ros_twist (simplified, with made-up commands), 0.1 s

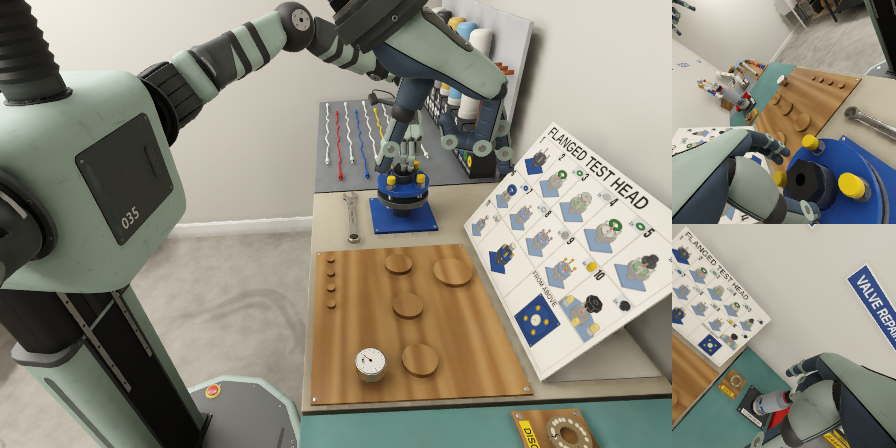R 509 -104 427, -1 0 -100, 100 1 -1, 61, tips 13 -11 103, 13 89 104, 5 37 62, -9 34 56. L 501 438 155, 0 0 -100, -11 99 0, 57, tips 13 -5 105, 20 -74 106, 5 -74 105, -8 -33 55. Base. Camera 464 -390 573, -14 79 -59, 99 13 -6

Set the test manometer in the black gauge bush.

right_twist: {linear: {x: -0.003, y: 0.000, z: 0.001}, angular: {x: 0.00, y: 0.00, z: 0.00}}
right_gripper: {position: 0.061}
right_thumb: {thumb_x: 0.000, thumb_y: 0.000, thumb_z: 0.000}
right_index: {index_x: 0.000, index_y: 0.000, index_z: 0.000}
right_middle: {middle_x: 0.000, middle_y: 0.000, middle_z: 0.000}
right_ring: {ring_x: 0.000, ring_y: 0.000, ring_z: 0.000}
left_twist: {linear: {x: -0.013, y: -0.077, z: 0.057}, angular: {x: -0.01, y: 0.00, z: 0.35}}
left_gripper: {position: 0.057}
left_thumb: {thumb_x: 0.000, thumb_y: 0.000, thumb_z: 0.000}
left_index: {index_x: 0.000, index_y: 0.000, index_z: 0.000}
left_middle: {middle_x: 0.000, middle_y: 0.000, middle_z: 0.000}
left_ring: {ring_x: 0.000, ring_y: 0.000, ring_z: 0.000}
cmd_vel: {linear: {x: 0.000, y: 0.000}, angular: {z: 0.00}}
